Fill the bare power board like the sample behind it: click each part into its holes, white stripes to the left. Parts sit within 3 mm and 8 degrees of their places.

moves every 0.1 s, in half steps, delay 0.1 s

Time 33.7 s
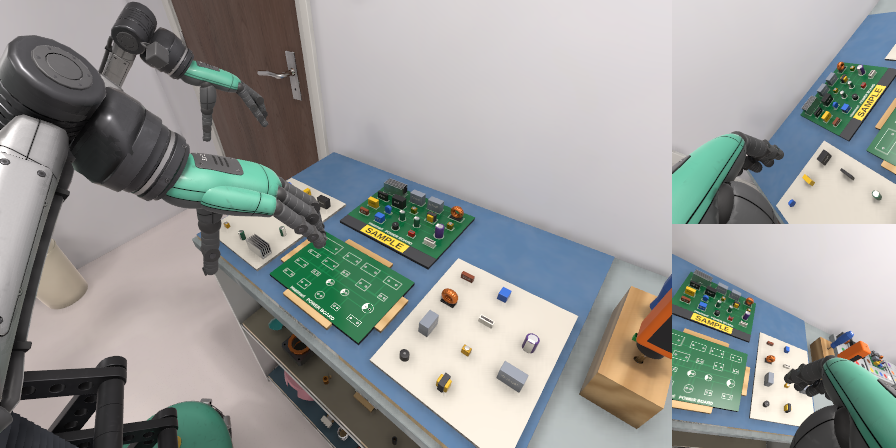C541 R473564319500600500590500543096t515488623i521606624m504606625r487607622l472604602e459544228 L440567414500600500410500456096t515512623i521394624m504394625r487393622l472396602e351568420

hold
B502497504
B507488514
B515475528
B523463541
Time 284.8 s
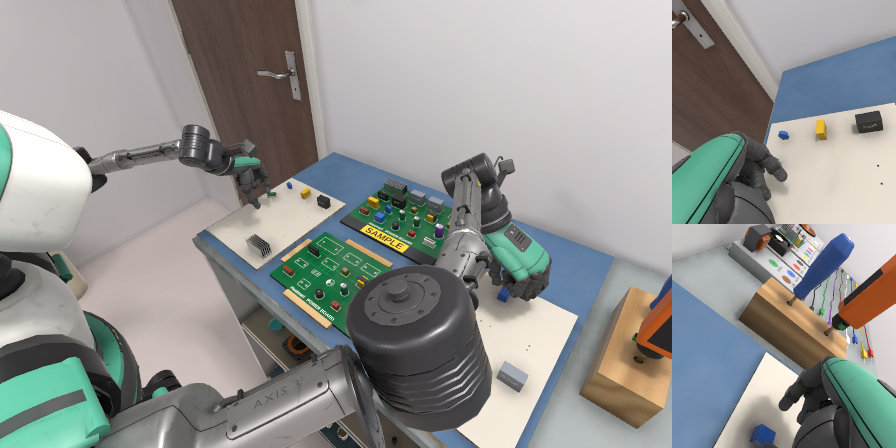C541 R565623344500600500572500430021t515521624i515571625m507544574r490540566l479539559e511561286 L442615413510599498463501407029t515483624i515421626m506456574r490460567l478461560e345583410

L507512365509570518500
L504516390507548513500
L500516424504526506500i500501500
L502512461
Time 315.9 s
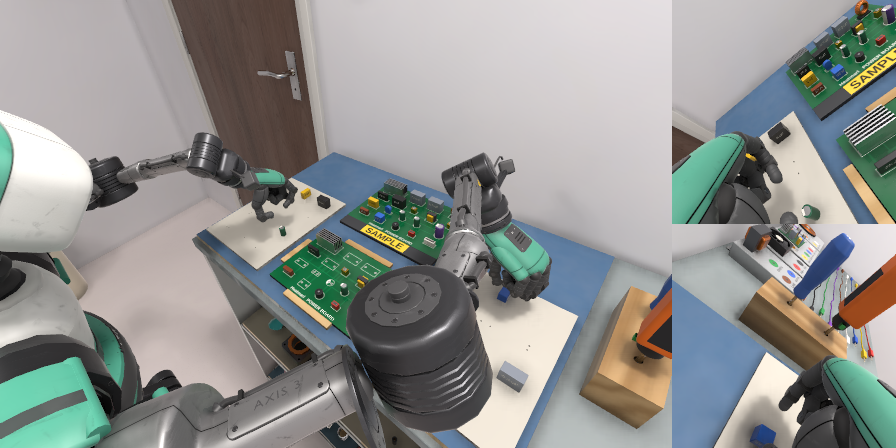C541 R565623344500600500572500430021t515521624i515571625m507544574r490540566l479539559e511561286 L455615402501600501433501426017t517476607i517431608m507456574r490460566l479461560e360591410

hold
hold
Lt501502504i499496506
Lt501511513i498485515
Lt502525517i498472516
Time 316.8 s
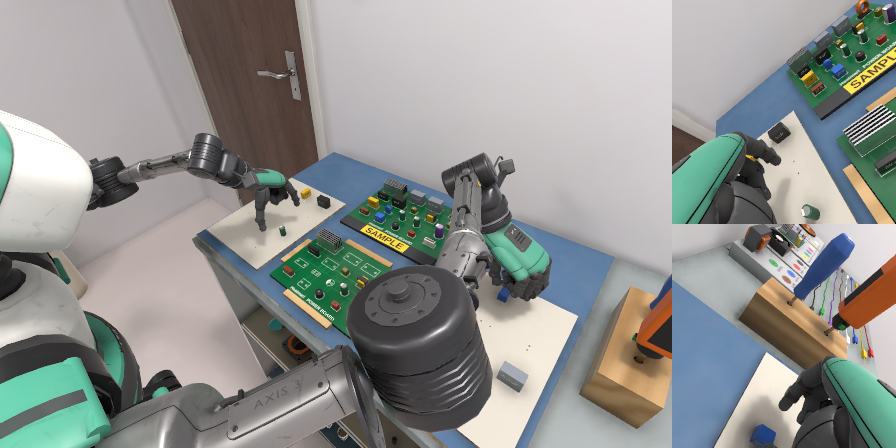C541 R565623344500600500572500430021t515521624i515571625m507544574r490540566l479539559e511561286 L455615402501600502433502426067t517509624i515396624m507456574r490460566l479461560e360591410

Li500499500
hold
Lt500492501i499504501
L498500499t501489501i500509502
L498502499t500488501i500511502
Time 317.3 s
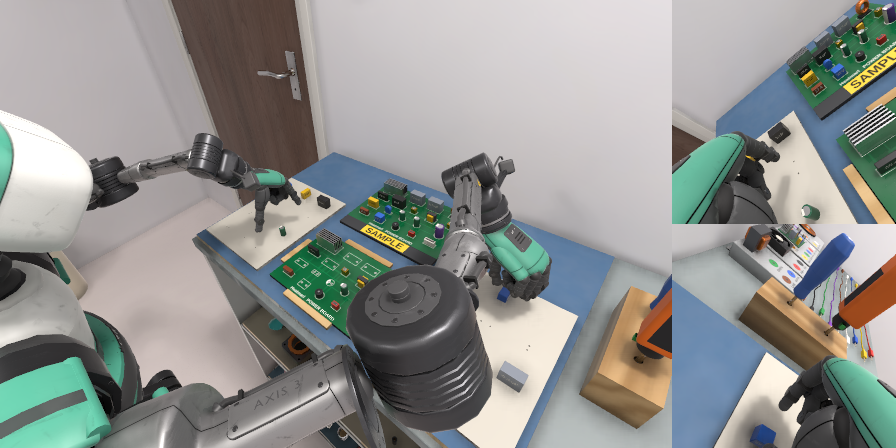C541 R565623344500600500572500430021t515521624i515571625m507544574r490540566l479539559e511561286 L455615402501600502433502426066t515508624i515397624m507456574r490460566l479461560e360591410

L498504499t500488500i500513500
L500506500t500488500i500511500
L500506500t500487500i500510500
L500506500t500487500i500511500
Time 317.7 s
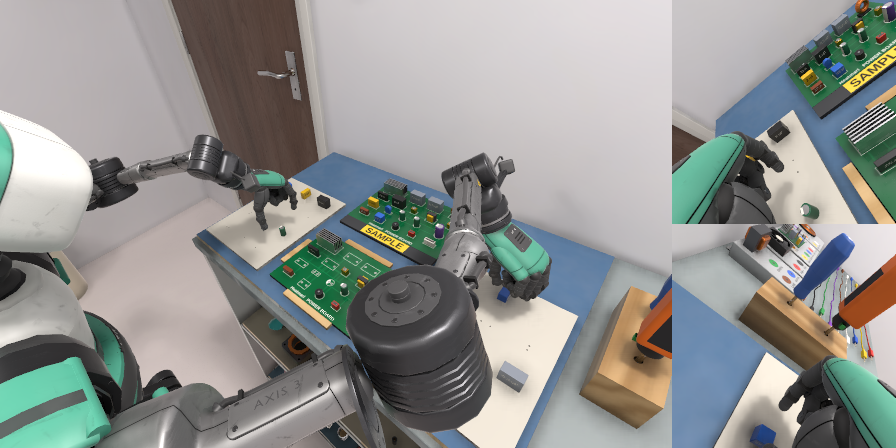C541 R565623344500600500572500430021t515521624i515571625m507544574r490540566l479539559e511561286 L455616402501600502433502426043t515493624i515412625m507456574r490460566l479461560e360592410

L498506499t500488500i500512500
L498506499499502502500t500490500i500511500
L498506499t500502500i500501500
L500506500t500497499i500505499m500500499r500500499l500500499
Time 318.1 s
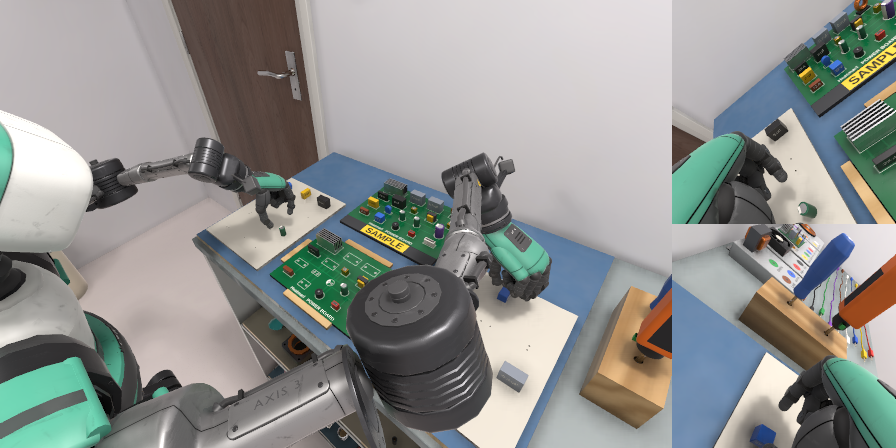C541 R565623344500600500572500430021t515521624i515571625m507544574r490540566l479539559e511561286 L455618402500600501433501426023t515479624i515425626m507456574r490460566l479461560e359592410

L500506500t500499500i500504500m499500500r500499500l501500500
L500506500t500496500r500499500
L498506499t500497500i500504500m500500501r500500501
L498504499t500497499i500504499r500501500
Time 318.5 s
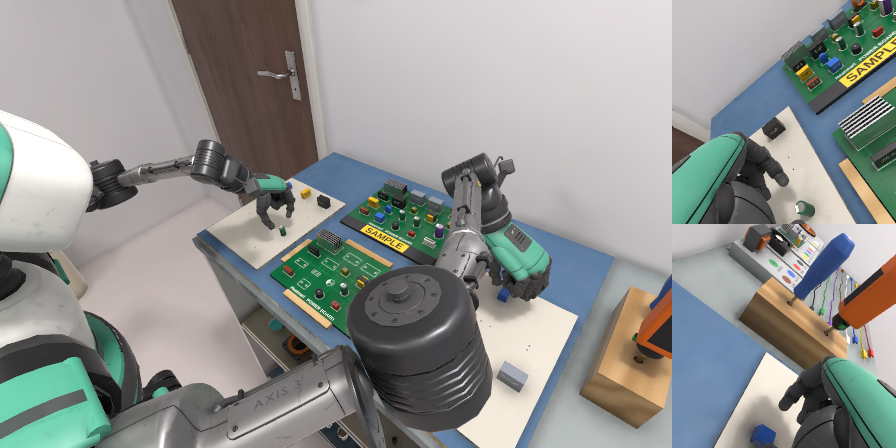C541 R565623344500600500572500430021t515521624i515571625m507544574r490540566l479539559e511561286 L455619402500600501432501426021t515478624i515428626m506456574r490459566l479461560e359593410

L498504499498500499500t500501500i500501500
L500504500t500499500i500501500
L500504500t500495499i500505499m500500499r500499499l500500499
L500504500t501489498i501511497m500500497r500500497l500500497
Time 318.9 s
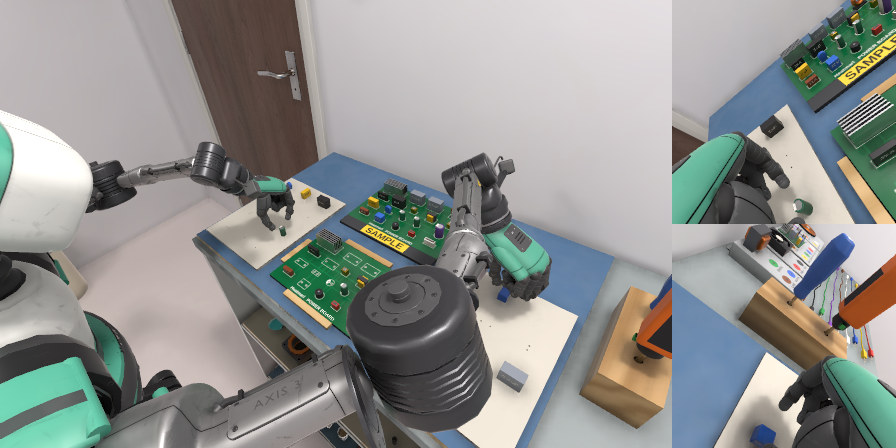C541 R565623344500600500572500430021t515521624i515571625m507544574r490540566l479539559e511561286 L454620402500600500432500426018t515477624i515430625m507456574r490460566l479461560e359593410

Lt500501500i500499500m499500500r500499500l499500500
Lt500503501m500500501r500500501l500500501
L498500499m500500502
hold
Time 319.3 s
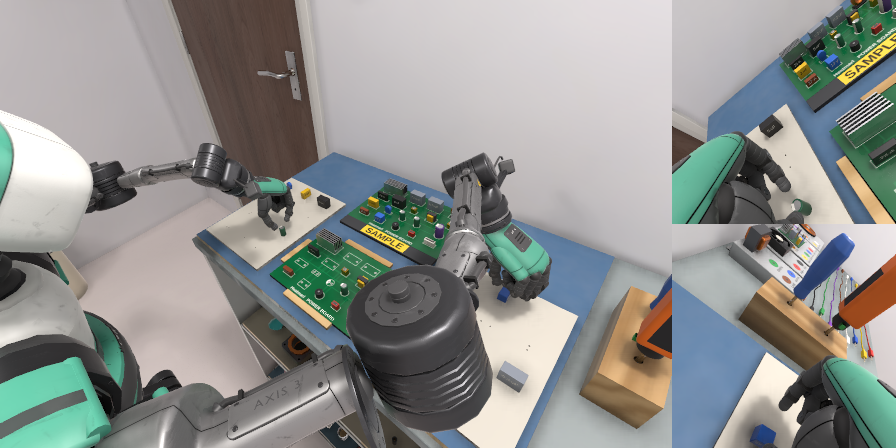C541 R565623344500600500572500430021t515521624i515571625m507544574r490540566l479539559e511561286 L454621402500600500432500426015t515475624i516432625m506456574r490460566l479461559e359593410

hold
L499508502t500499500e497496501
L499518502t500496500i500503500e496498500
L499522502
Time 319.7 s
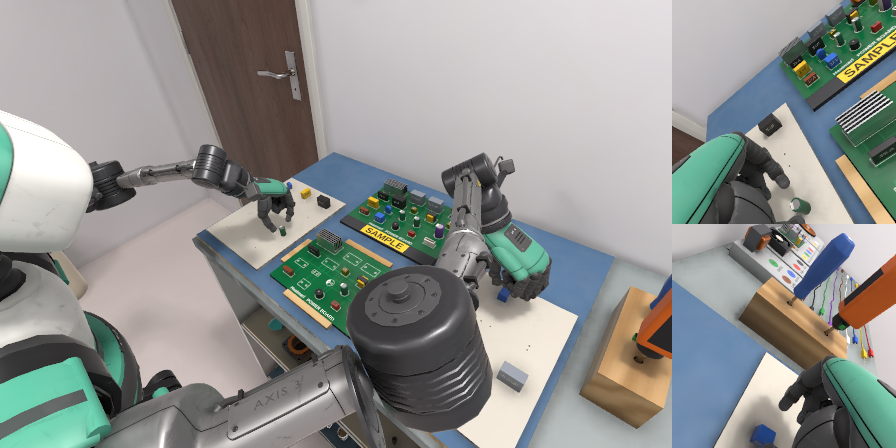C541 R565623344500600500572500430021t515521624i515571625m507544574r490540566l479539559e511561286 L454623402500600500432500426015t515474624i515431625m506456574r490460566l479461559e358593410

L500520500i500504500
L500516500t500497499
L500510500t499500500i500501500
Lt500498500i500502500
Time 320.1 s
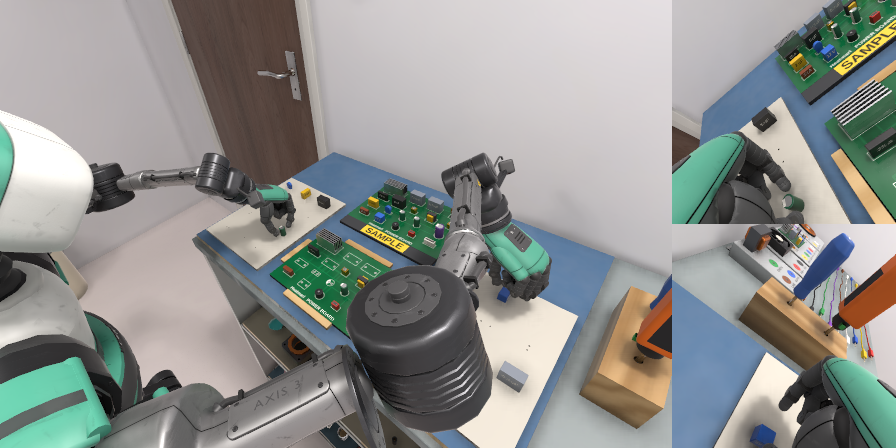C541 R565623344500600500572500430021t515521624i515571625m507544574r490540566l479539559e511561286 L454626402500600500432500426010t515470624i516435625m506456574r490460566l479461559e357594410

Lt500494499i500507498m500500498r500500498l500499498
Lt500499500i500501500m499500500r499500500l500499500
Lt500502501i500498501r500500501l500500501
Lm500500501r500500501l500500501
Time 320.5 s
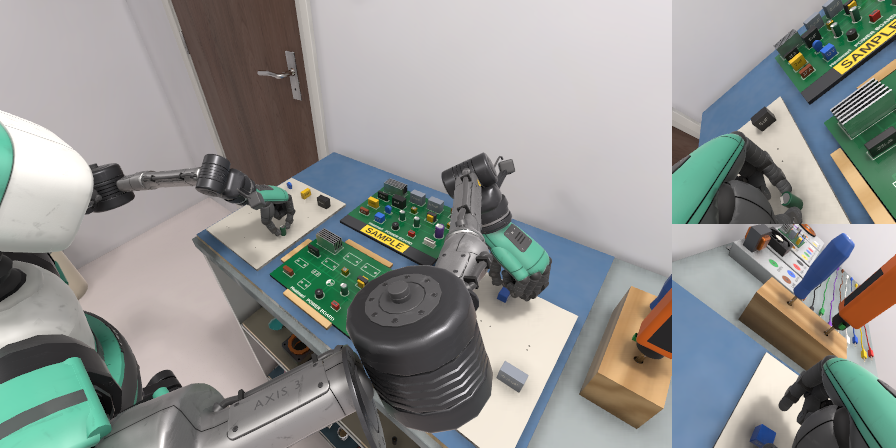C541 R565623344500600500572500430021t515521624i515571625m507544574r490540566l479539559e511561286 L454626402500600500432500426007t515469624i516437625m506457574r490460566l479460559e357594410

hold
Lt500496500i500504500
Lt500493500i500506500
Li500506500
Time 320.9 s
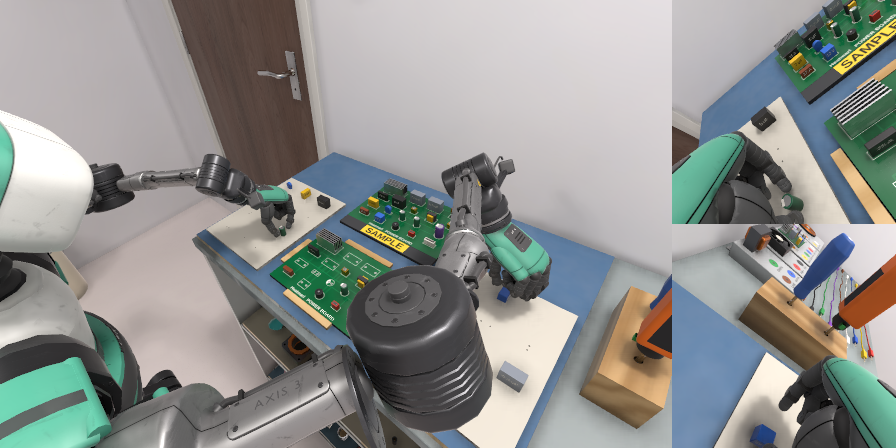C541 R565623344500600500572500430021t515521624i515571625m507544574r490540566l479539559e511561286 L454626402500600500432500426006t515468625i516438626m506456574r490460566l478460559e357594410

Lt500494500i500506500
L501500498t500498499i500503499
Lt500493497i501508497m500500499r500500499l501500499
Lt501488496i502512496m500500497r500500497l501500497
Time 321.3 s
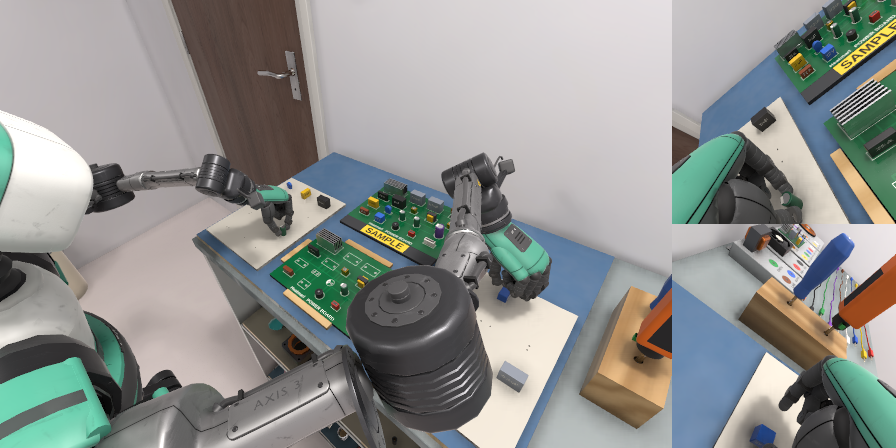C541 R565623344500600500572500430021t515521624i515571625m507544574r490540566l479539559e511561286 L455626402500600500432500426002t515466625i516441626m506456574r490460566l479460559e357594410

Lt501486495i502513495
Lm500500497r500500497
Lt502486496m500500497r500500497l500500498
Li502512496m500500497l500500498
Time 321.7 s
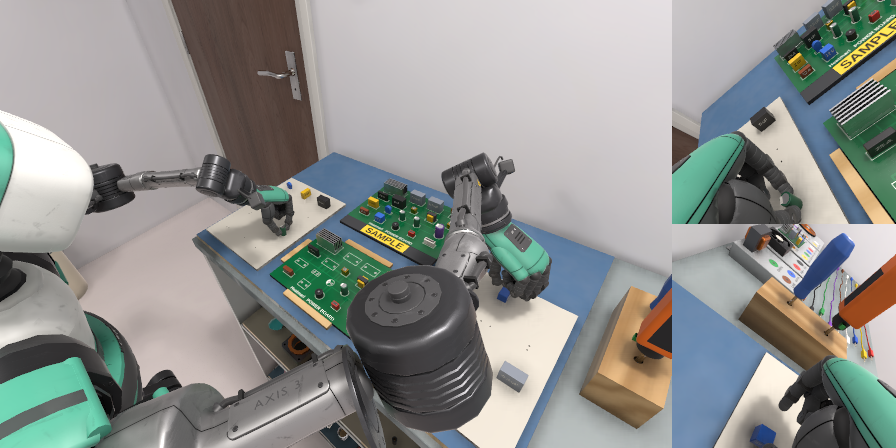C541 R565623344500600500572500430021t515521624i515571625m507544574r490540566l479539559e511561286 L455626402500600500432500426001t515465624i516442625m506456570r490460562l479460556e357594410

Lm500500497r500500497l500500498
Lm500500497r500500497l501499498
hold
Lm500500497r500499497l500499498
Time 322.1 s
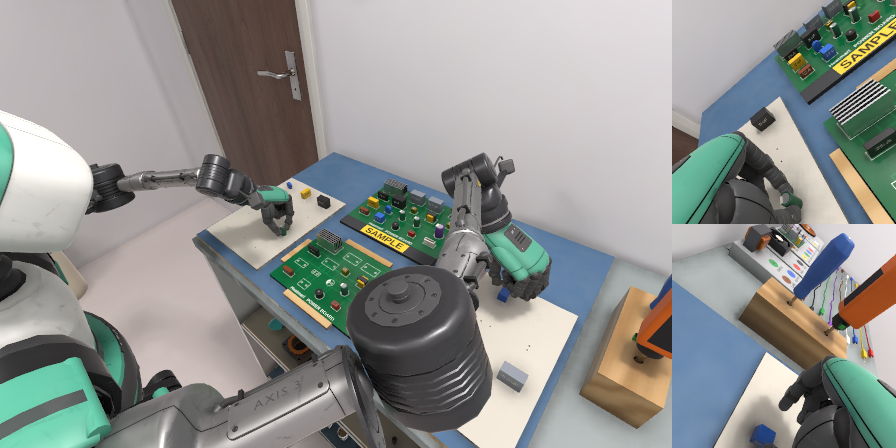C541 R565623344500600500572500430021t515521624i515571625m507544574r490540566l479539559e511561286 L455626402500600500432500426001t515465624i516441625m507456567r490460559l479459553e357594410

hold
hold
L498498499t501491497i501508497m500500499l500500499
Lt500498499i500502499m500500501r500500501l500500501
Lt500501500i500499500
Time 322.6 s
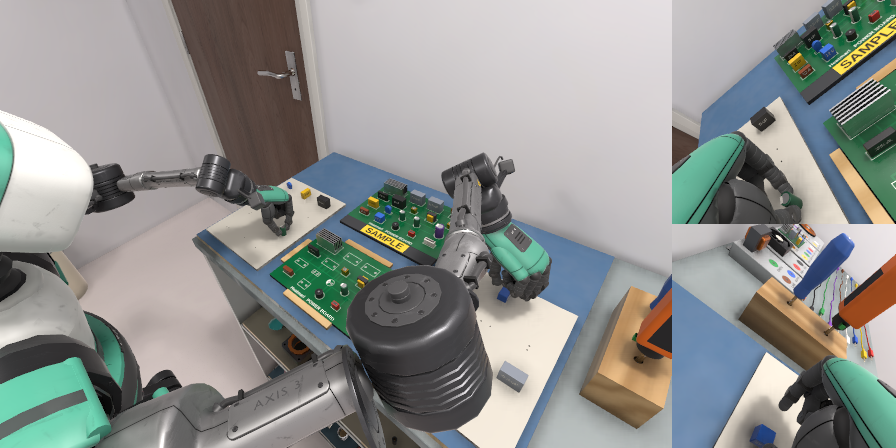C541 R565623344500600500572500430021t515521624i515571625m507544574r490540566l479539559e511561286 L454626402500600500432500426001t515465624i516441625m507456565r490459557l478459552e357594410

L499500497t500502500i500499500
Lt500502500i500498500
Lt500502500i499498500
Lt500503500i499496500
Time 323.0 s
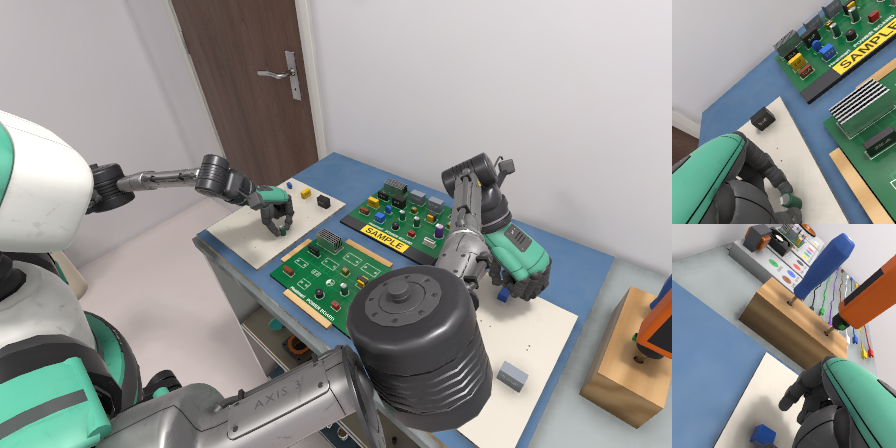C541 R565623344500600500572500430021t515521624i515571625m507544574r490540566l479539559e511561286 L454626402500600500432500426005t515468624i516439625m507456566r490459558l478459553e357594410

Li499498500m500500502r500500502l500500501
Lm500499503r500500504l501502503
Lm500499504
Lt501496500i501503500m499501507r500500506l501501505
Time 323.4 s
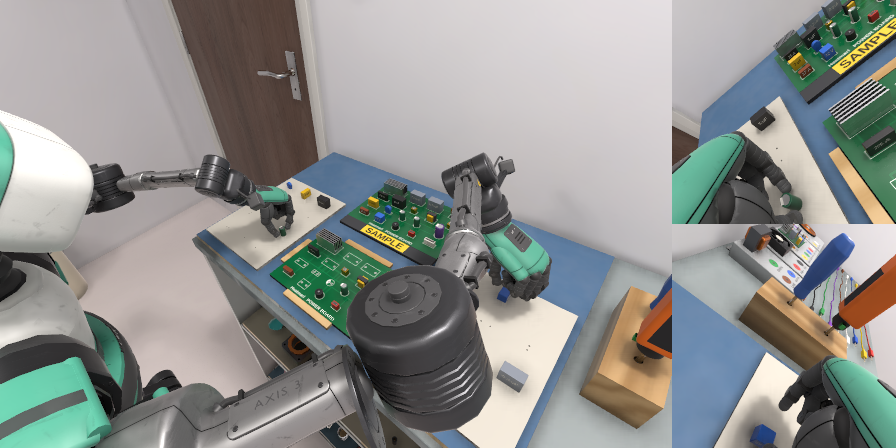C541 R565623344500600500572500430021t515521624i515571625m507544574r490540566l479539559e511561286 L454626402500600500432500426009t514470624i515436626m507456568r490459561l479460555e357594410

L498498499t501494500i501505500l500500504
Li501505500
Lt500495500i500505500m500500501
Lt500497499i500504499
